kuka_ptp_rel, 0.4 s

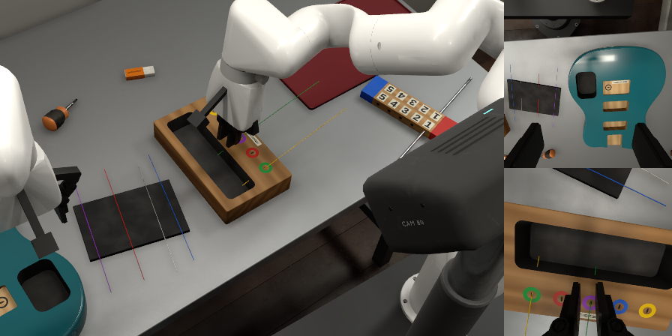R joints 50 -1 -25 122 7 58 -82, 471 -118 99, -3 12 -99, 98 22 0, 16. L joints 58 -45 -28 119 -20 101 -147, 338 298 288, 0 0 -100, 0 100 0, 89. Camera -248 387 1164, 47 -37 -80, -54 -84 7

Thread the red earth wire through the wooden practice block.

R: PTP_REL {A1 3.61, A2 7.43, A3 3.48, A4 -10.08, A5 10.88, A6 8.06, A7 -22.10}
